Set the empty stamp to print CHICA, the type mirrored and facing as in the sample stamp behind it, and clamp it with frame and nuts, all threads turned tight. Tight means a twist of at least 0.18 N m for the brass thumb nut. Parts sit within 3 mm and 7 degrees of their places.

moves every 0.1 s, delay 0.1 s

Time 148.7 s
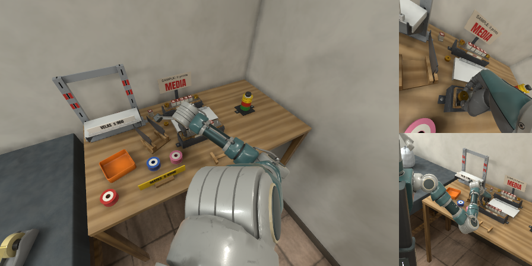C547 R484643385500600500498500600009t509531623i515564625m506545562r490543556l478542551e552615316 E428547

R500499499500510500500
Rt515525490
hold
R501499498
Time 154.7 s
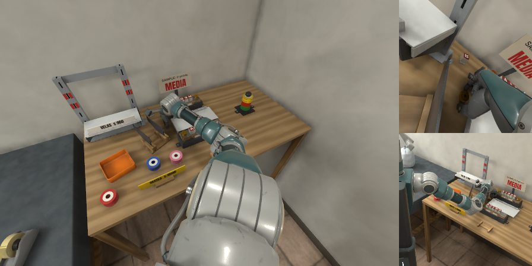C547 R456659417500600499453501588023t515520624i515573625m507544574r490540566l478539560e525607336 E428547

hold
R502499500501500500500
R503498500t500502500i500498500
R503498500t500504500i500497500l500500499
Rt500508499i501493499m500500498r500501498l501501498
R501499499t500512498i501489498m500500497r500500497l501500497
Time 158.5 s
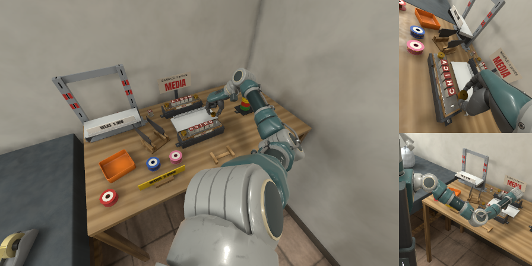C547 R522635407499600500404499526010t516530624i515566625m507545562r490543556l478542551e561598324 E428547

R506508498
hold
R499499499500500499500
hold
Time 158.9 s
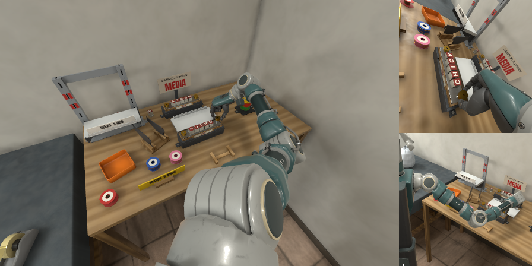C547 R525638407499600501403499526010t516530624i515566625m507545562r490543556l478542551e561599323 E428547

hold
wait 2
R498500498
hold
R499499499
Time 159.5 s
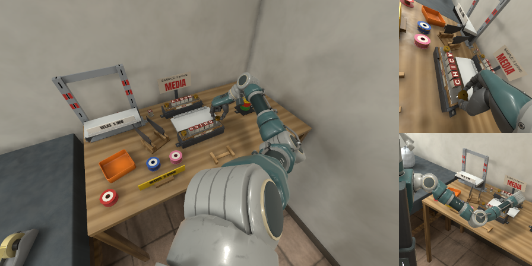C547 R524638407500600501403500526010t516530624i515566625m507545562r490543556l478542551e561599323 E428547

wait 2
R499500499
R499501499
R499502499
R499502499
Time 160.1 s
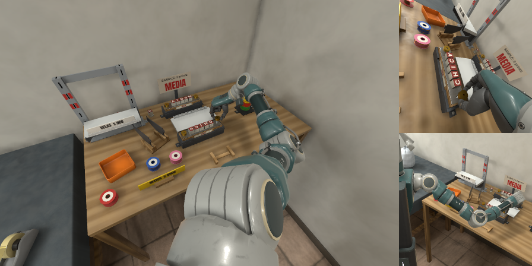C547 R524638407500600501403500526010t516530624i515566625m507545562r490543556l478542551e561599323 E428547

R499502499
R500502498
R500502498
R499502499
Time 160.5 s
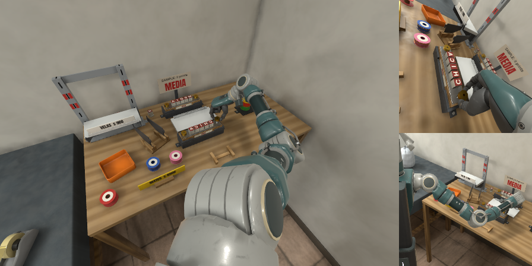C547 R524639407500600501403500526010t516530624i515566625m507545562r490543556l478542551e561599323 E428547

R499502499
R499502499
R500502499
R500503499
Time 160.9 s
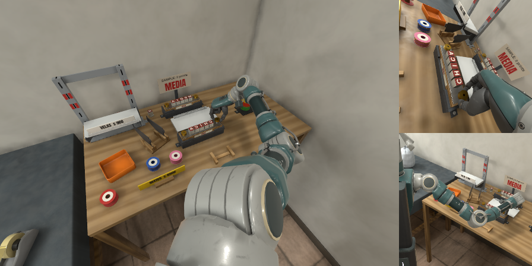C547 R524641407500600500403500526010t516530624i515566625m507545562r490543556l478542551e560600323 E428547

R499503499
R499502499t499509498
R499502499
hold
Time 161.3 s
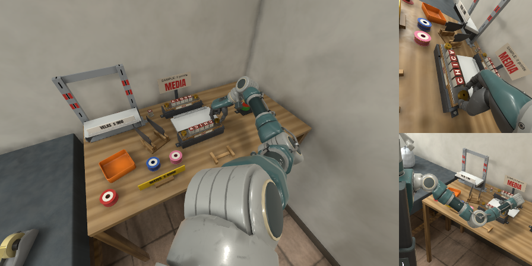C547 R524642407500600501403500526011t515530624i515565625m507545562r490543556l478542551e560600323 E428547

R500502498
R500503499
R499499499
hold
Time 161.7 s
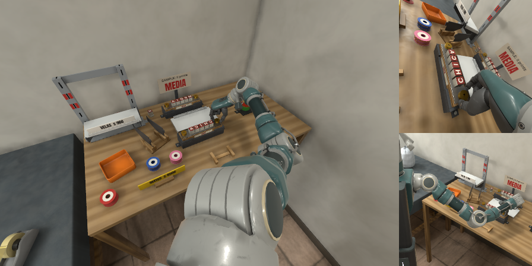C547 R524642407500600501403500526010t515530624i515565625m507545562r490543556l478542551e560600324 E428547

hold
hold
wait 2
R500500498499523500500
R500500498499545500500t501512496i502488496
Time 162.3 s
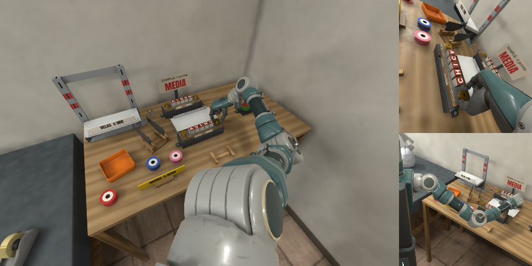C547 R524642407500600500404500529011t515530624i515565625m507545562r490543556l478542551e561602321 E428547

R501500498499554500500t502513496
R500500499499554500500e502519475
R500500499500554500500
R499500498500553499500
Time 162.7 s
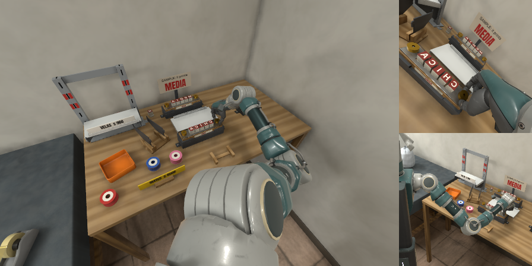C547 R525642407500600499452501588010t514530624i516565625m507545562r490543556l478542551e563611309 E428547

R499500498499554499500
R500500499499554500500t502510497i501489497
R500499499500538500500t501504499i501495499
R500499499500517499500t499500500i500501500
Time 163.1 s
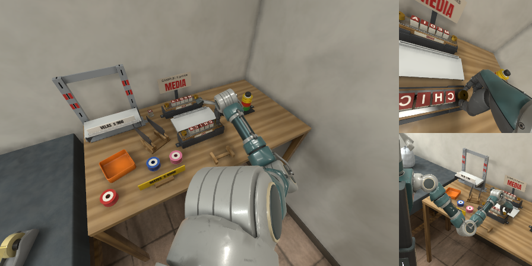C547 R525642406499600500530500595011t514530624i516566625m507545562r490543556l478542551e554618310 E428547

R500499499t500499500
R500499499499498499500i500501500
R500499499500481500500
R500499500500460500500
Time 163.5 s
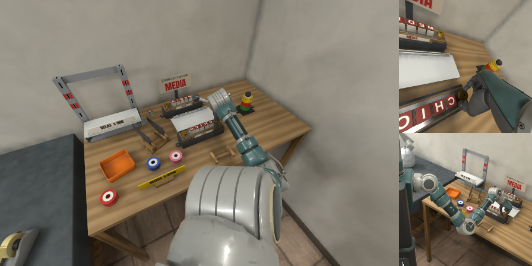C547 R525642406500600500529500596013t514528624i516567625m507545562r490543556l478542551e555617310 E428547

R501499500501448500500
R500499500501446501500
R499499500501446502500
R499498500501447501500e505479520
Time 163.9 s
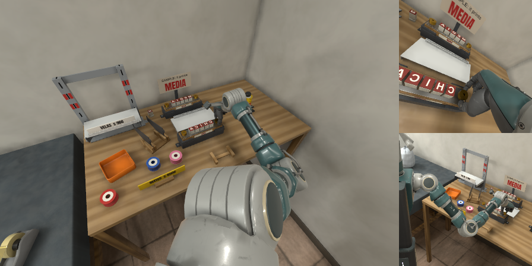C547 R524643406501600499449502586013t514528624i516568625m507545562r490543556l478542551e565608311 E428547

R499498500502446501500
R498498499501445501500t501500500i499502500m500499503r500499502l500499502
R498498500501458502500m499498512r500497510l501497509
R498498500501479501500t501505499i500496499m499498510r500498509l501497507
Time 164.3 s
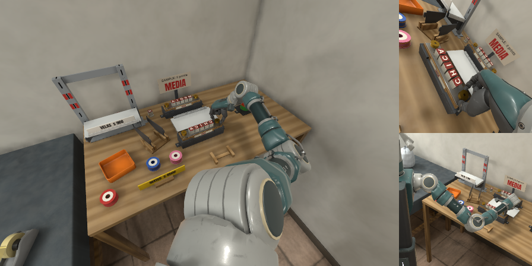C547 R524642407500600500405500530014t515528624i515569625m507544567r490541559l478541554e562599322 E428547

Rt501511497i501490498m500500504r500500503l501499503
Rt501515496i502487497m500500497r500500497l500500497
R499499498500501500500r500500497l501500497
Rm500500497r500500497l501501498
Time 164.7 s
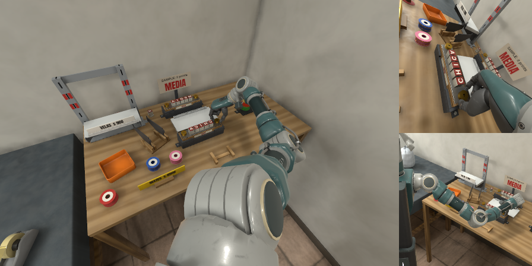C547 R524642407500600500403500525009t515530624i516566624m506543570r490540562l479539556e561599323 E428547

R500499499500515500500m500500497r500500497l501501498
R500500499499537499500m500500497l500500498
R500499498499550499500m500500497r500501497l500500498
R500499498500552500500
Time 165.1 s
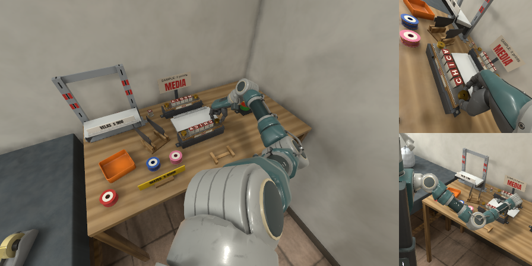C547 R524642406501600499418501557009t514531624i516566624m506543566r490540559l479540554e565604315 E428547

R500500499500552500500t503512497m500501498l500501498e499518481
R500500499500552500500
R500500499499553500500m500501498r499501499
R499500499499555500500
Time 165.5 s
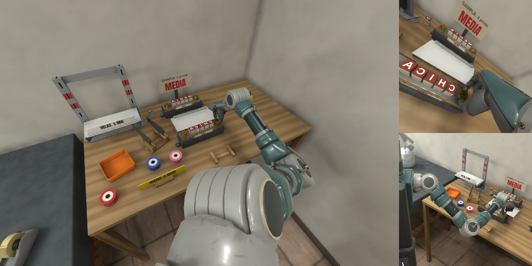C547 R525642406500600500479500598009t515531624i516566624m506544564r490541557l479541552e562612309 E428547

R499500499500548499500
R500499499500527499500m500501500r500501499l500501499
hold
hold
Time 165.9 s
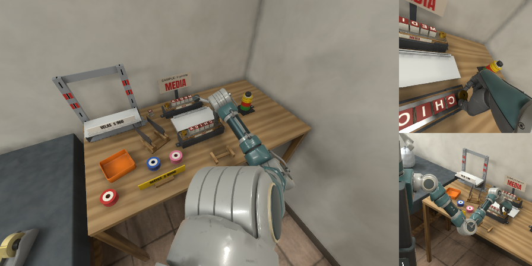C547 R525642406499600500533500594010t515530624i516566624m506545563r490543556l478542551e556616311 E428547

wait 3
R501500499
hold
hold
R500500500t501510497i500491498
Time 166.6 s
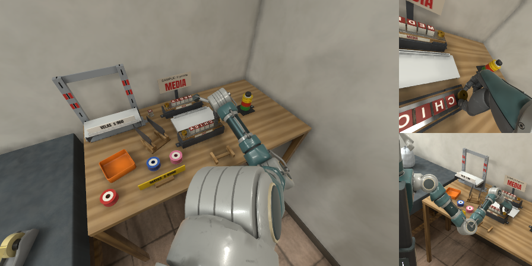C547 R525642406500600500532500595010t516530624i516566624m506545563r490543556l478542551e555616311 E428547

R500500500500501500500t500504499i500496499
Rt500499500i500501500
R500500500500496500500
R500500500500477500500
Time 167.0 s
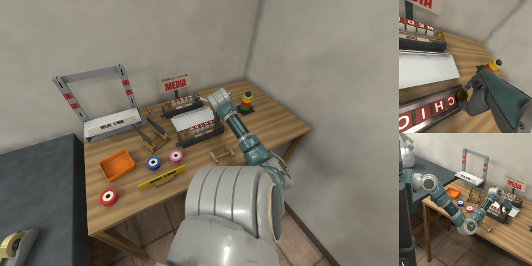C547 R525642406500600500533500595012t516528624i516566624m506545563r490543556l478542551e556615312 E428547

R500500500500457500500
R501499499501447500500
R500498499501446501500
R499498500501448501500t499502500i500499500
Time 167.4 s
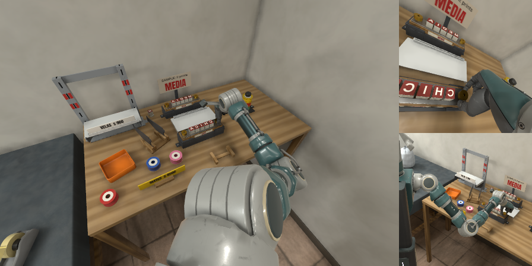C547 R525642407501600499472501596013t516528624i516568625m506545563r490543556l478542551e565608310 E428547

R498498500501449501500t500501500i501498500
R498498499501447502500i501498500
R498498499501446502500t499500500i499501501m500499506r500498505l500498504
R498498499502460501500t499506499i499496499m500498510r500498509l501497508
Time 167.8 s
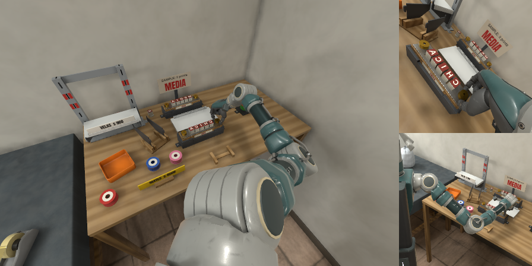C547 R524642407500600499409501541013t516528624i516568625m506545564r490542557l478541551e564599320 E428547

R498498499501481500500t500511497i500491498m500499506r500499506l501498505
Rt501514496i501488497m500500499r500501499l501501500
R499498499500500500500m500500497r500500497l501501498
Rt501513496i502488497m500500497r500500497l501501498
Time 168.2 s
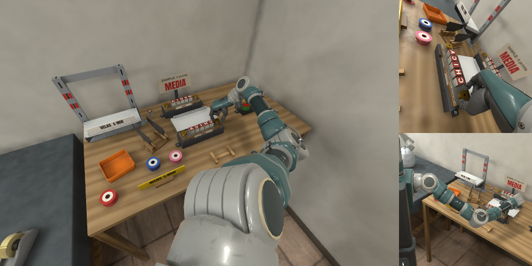C547 R524642406500600500403500525009t515531624i515566625m506544569r490541561l479540555e562597323 E428547

R499499499500502500500m500500497r500501497l500500498
R500499499500517500500t501514496m500500497r500501497
R500499499500537499500m500500497l500500498
R500499498500549499500m500501498r500501498l500501498e506526470
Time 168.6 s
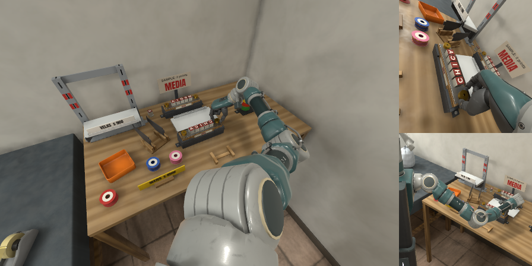C547 R525642406500600499409500541009t515531624i516566625m506544565r490542558l479540553e565600318 E428547

R500499498500552500500e497529473
R500500499499553501500
R500500500499553500500e487520490
R500500499499554499500
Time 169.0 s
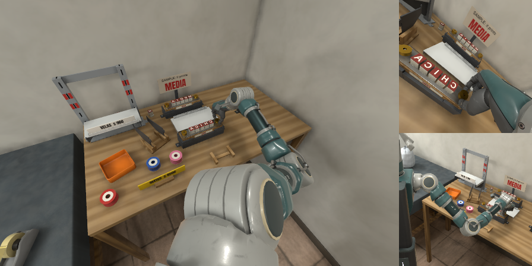C547 R525642406499600499462500593009t515531624i516566625m506545564r490543556l478541551e563611309 E428547

R500500499499555499500
R500499500500546499500t501507498i500493498
R501499500500525499500t500501500i500499500
R501499500500508499500t500499500i500501500
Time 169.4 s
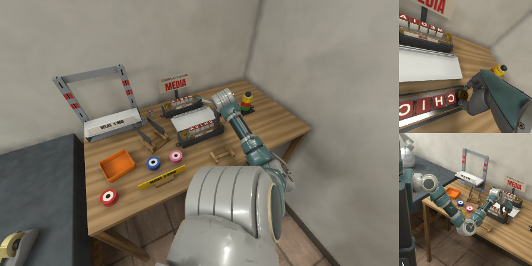C547 R525642406499600500531500595010t515530624i516566625m506545564r490543556l478541551e554617311 E428547

Rt500499500i500502500
R501500499500489500500i500502500
R500500499500467500500
R500500499500451500500i500499500
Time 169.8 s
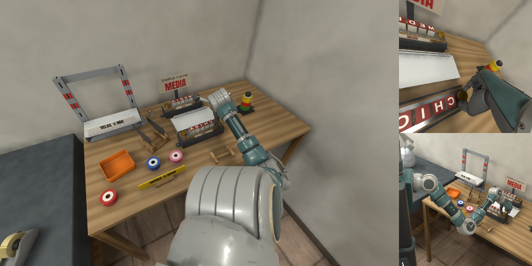C547 R525642406500600499513501599013t515528624i516568625m506545564r490543556l478541551e557615310 E428547

R500499499501447501500i500498500
R500498500502447501500
R499498500501447501500
R498498500501446501500
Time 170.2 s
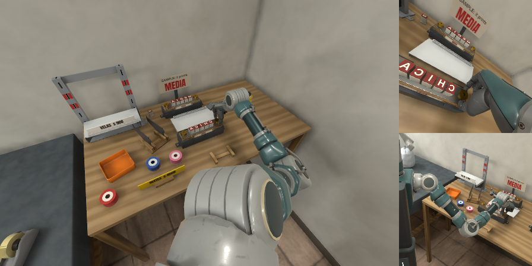C547 R525642407501600499448501585013t515528624i516567625m506545564r490543556l478541551e566606312 E428547

R498498499501445501500i500498500
R498498499501451501500t501503499i500497499m500499511r500498509l501498508
R498498499501470501500t501509498i500492498m500499509r500498508l501498507
Rt501514497i501488497m500500503r500499503l500499502
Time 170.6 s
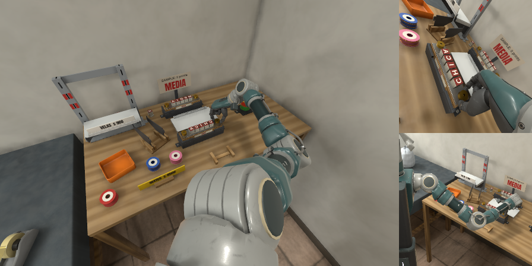C547 R524642407500600500404500526011t515529624i516566625m506543571r490541563l479539557e562598323 E428547

Rt501514496i502488497m500500497r500500497l500500498
Ri502488497r500500497
Rt501514496i502487496m500500497r500500497l501501498
R499499499500508500500t501513496m500500497r500500497l501501498
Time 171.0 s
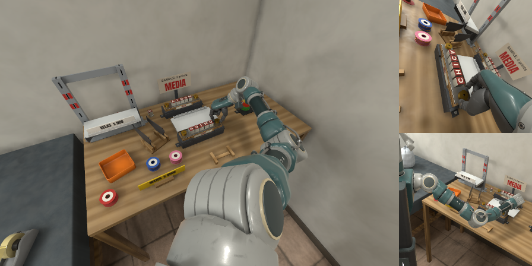C547 R524642407500600500403500525009t515531624i516565625m507543568r490541560l479540555e562598323 E428547

R500499499500528500500m500500497l501501498
R501500498499546499500m500500497r500501498l500500498
R501500498499553500500e501528471
R500500499500553500500e490531477
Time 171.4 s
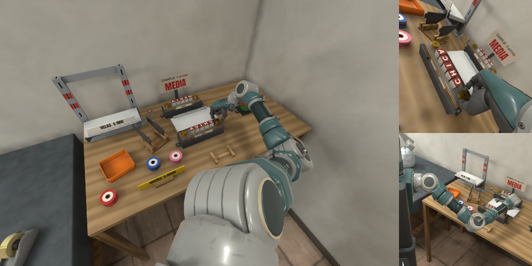C547 R525642407500600499432501573009t515531624i516566625m507544564r490541557l479540552e565605313 E428547

R500500500500553500500m500501499r499501499l500501499
R500500500499553499500
R500500499499555499500
R500500499500552499500t501510498i501490498r500501499
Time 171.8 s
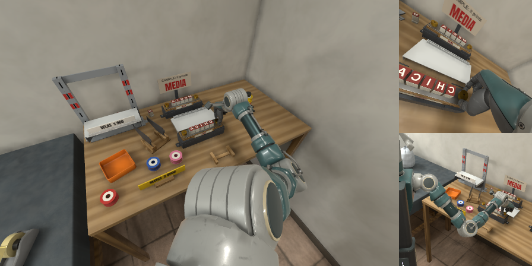C547 R525642407500600499503501600009t515530624i516565625m507545563r490542557l478541551e558615309 E428547

R500499500500534499500t500503499i500497499r501500500
R501499500500514499500t500499500i500501500
R501500499500502500500i500502500r500499500
R501500499500495500500t501500500
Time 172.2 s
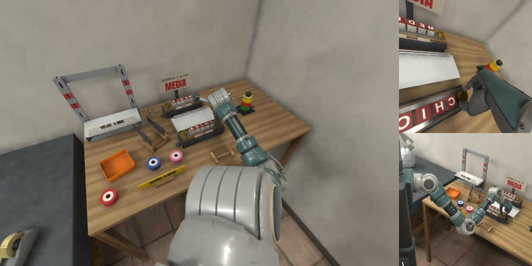C547 R525642407500600500534500594012t514528624i516566625m507545563r491542557l478541551e553618311 E428547

R500500500500476500500
R500499500500457500500
R500499499501448501500i500499500
R500498499501446501500i500498500
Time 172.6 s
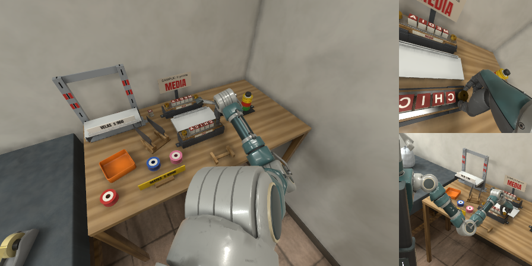C547 R525642407500600499482501598014t515527624i516567625m507545563r490542556l478541551e561613309 E428547

R500498500501446501500t499502499
R499498500502446501500t500501499
R498498499502446501500i501497500
R498498499501446501500t500499500i500499500m500499508r500499508l500498506
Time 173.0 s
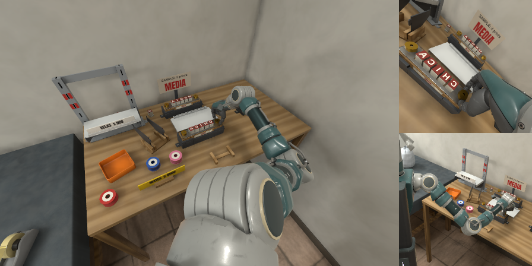C547 R525642407501600500423501564012t515528624i515567625m507545563r490542556l478541551e564603316 E428547

R498498499501462501500t500505500i500494499m500499510l501498507
R498498499501483501500t501510498i501490497m500500505r500500504l501499504
Rt501514496i501487496m500500498r500501498l500501498
Ri502489497m500500497r500500497l501500498
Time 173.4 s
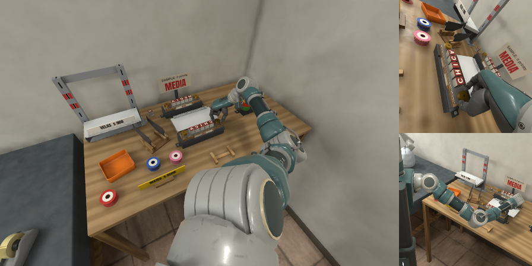C547 R524642406500600500403500525010t515529624i515565625m507544570r490541562l479540556e561598323 E428547

R500499499500501500500t501513497i502488497m500500497r500500497l500501498
R500499499500503500500m500500497r500500497l500501498
R500500499499519500500
R500500499499540499500m500500497r500501497l500501498
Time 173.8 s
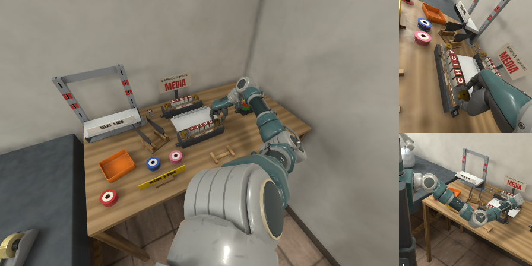C547 R524642407500600500404500529009t515530624i516565625m507544567r490541559l479541554e563600321 E428547

R500500498499551499500e510521469
R500500498500552500500
R500500499500552500500t502512496m500501498r499501499l500501499
R500500499500552500500e488519491
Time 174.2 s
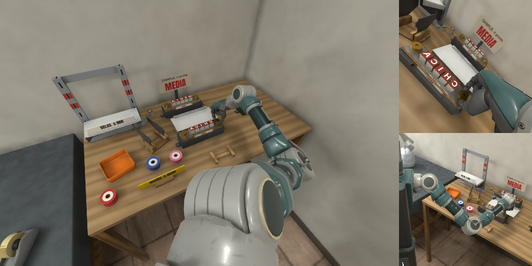C547 R525642407500600500447500585009t514530624i516565625m507544564r490542557l478541552e566608310 E428547

R500500499499554500500
R500500499499555499500
R500500499500544499500
R500499500500522499500
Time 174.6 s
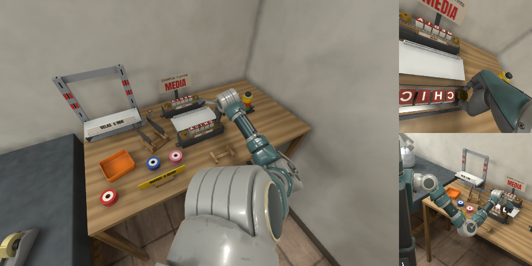C547 R525642406500600500528500596010t514530624i516565625m507545563r490543556l478542551e556616311 E428547

hold
hold
R501499499500500500500t503514497
Rt501507498i500494498
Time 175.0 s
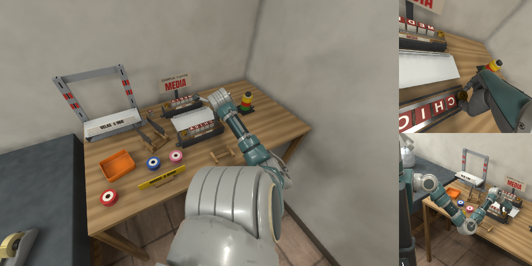C547 R525642407500600500532500595010t514529624i516564625m507545563r490543556l478542551e555616312 E428547

R500500499500501500500t499500500i500501500
Rt499499500
R500500499500500500500t499499500i500502500
R500500499500487500500t500499500
